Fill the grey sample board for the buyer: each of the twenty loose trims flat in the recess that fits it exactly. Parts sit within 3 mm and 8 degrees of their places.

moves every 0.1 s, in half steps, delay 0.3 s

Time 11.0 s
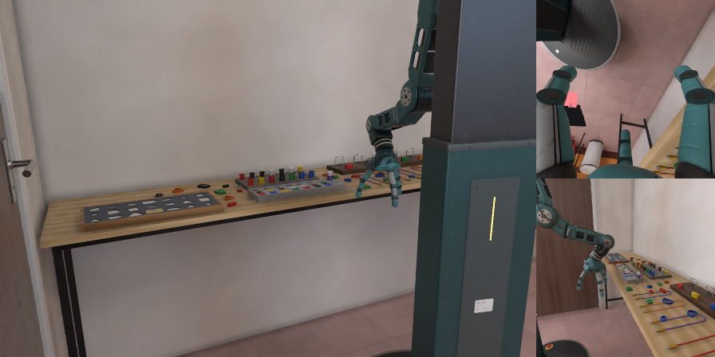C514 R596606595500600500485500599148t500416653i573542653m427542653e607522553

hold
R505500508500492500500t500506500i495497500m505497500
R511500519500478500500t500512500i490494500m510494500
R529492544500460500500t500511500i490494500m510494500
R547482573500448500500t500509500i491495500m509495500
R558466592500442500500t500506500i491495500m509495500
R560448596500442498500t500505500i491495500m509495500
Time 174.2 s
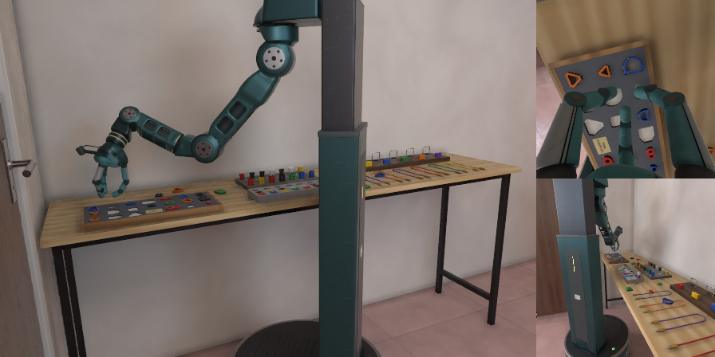C514 R376589582467594503525506597030t500476653i521512653m480512653e461564585

R583490609552476533500
R583490609556484524500
R585490607555490516500
R587492605555496508500
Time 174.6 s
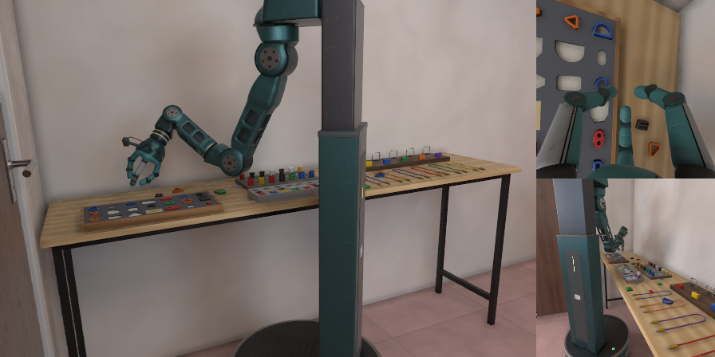C514 R392586604438577516500479598030t500476653i521512653m480512653e481574587

R591494602552502503500
R593496600550506495500
R597498598545510489500
R600498594543514485500
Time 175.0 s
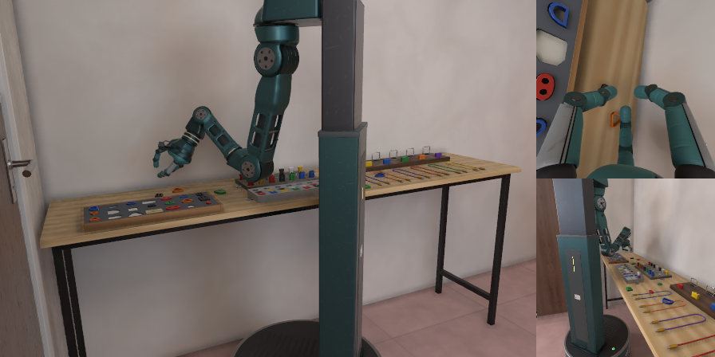C514 R410583626429559538498444583030t500476653i521512653m480512653e494577585

R604500587539516479500
R608500583534516476500
R609500581530518472500
R613502577528520470500
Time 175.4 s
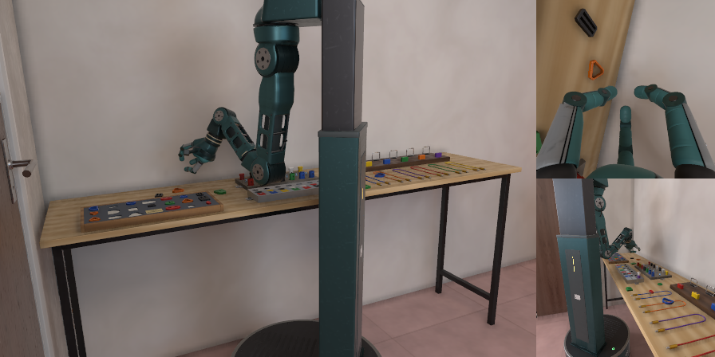C514 R430582646436549559498422562030t500476653i521512653m480512653e501579581

R617502571524520468500
R619502566520520467500
R620500562516520465500
R624500560514520461500
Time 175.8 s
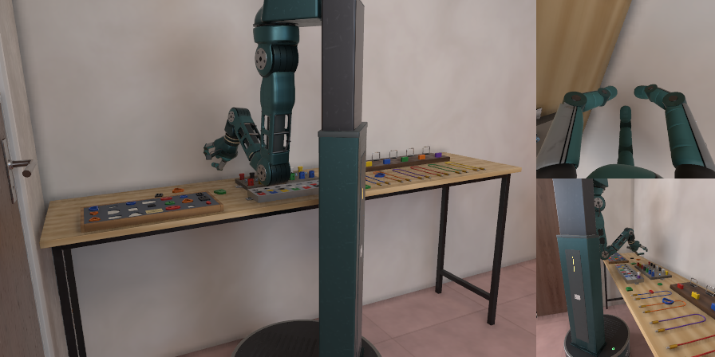C514 R453582662453546575488412546030t500476653i521512653m480512653e504579580

R626500556509520459500
R627502550505520460500
R629502544499518458500
R631502540495514456500
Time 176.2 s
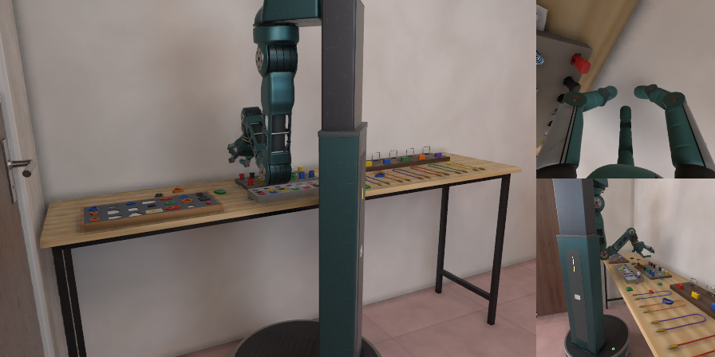C514 R479582675475546585471412539030t500476653i521512653m480512653e505579582

R632504533489512457500
R636506529483510457500
R636508523473506458500
R636510519465502458500
